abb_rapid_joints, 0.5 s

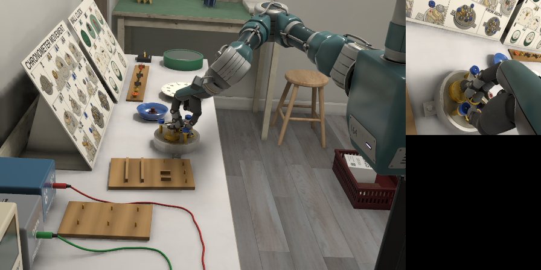R joints 107 69 -113 133 52 -96 110, 446 -283 78, 3 -5 -100, 69 -72 6, 12, tips 8 39 121, 23 65 125, 6 66 125, -10 41 65, -22 40 59. Torso joints 643. Camera 599 920 623, -15 -89 -43, -99 13 8
MoveAbsJ [107.1,68.8,-112.7,133.5,51.9,-96.2,110.2], vmax, fine, tool0;
g_MoveTo 11.8;
Set_thumb [8.1,38.7,120.9];
Set_index [23.5,65.2,125.5];
Set_middle [5.9,65.8,125.0];
Set_ring [-9.9,41.1,64.7];
Set_little [-21.6,39.6,58.6];
Set_torso [643.5];

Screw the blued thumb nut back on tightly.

MoveAbsJ [106.5,68.6,-113.2,133.8,51.5,-95.7,110.8], vmax, fine, tool0;
g_MoveTo 22.5;
Set_thumb [15.0,27.9,124.8];
Set_index [23.5,65.0,125.5];
Set_middle [5.9,65.3,125.0];
Set_ring [-9.9,40.1,65.6];
Set_little [-21.4,39.6,58.6];
